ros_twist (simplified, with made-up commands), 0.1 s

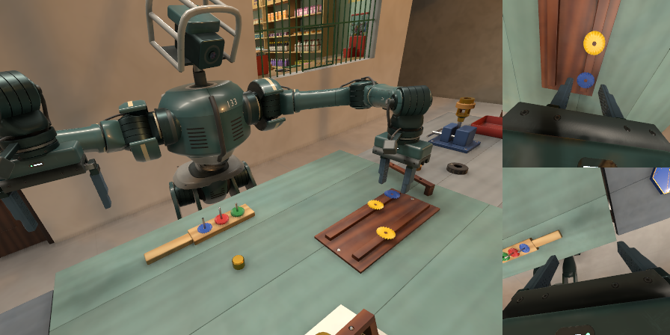R 358 -360 166, 1 0 -100, 0 -100 0, 110. L 490 336 52, 0 1 -100, -99 -11 0, 48. Base. Camera 833 -189 415, -82 33 -47, 42 90 -10

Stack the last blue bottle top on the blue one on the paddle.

right_twist: {linear: {x: 0.000, y: 0.000, z: 0.000}, angular: {x: 0.00, y: 0.00, z: 0.00}}
right_gripper: {position: 0.110}
left_twist: {linear: {x: 0.002, y: -0.001, z: -0.055}, angular: {x: 0.00, y: 0.00, z: 0.00}}
left_gripper: {position: 0.048}
cmd_vel: {linear: {x: 0.000, y: 0.000}, angular: {z: 0.00}}
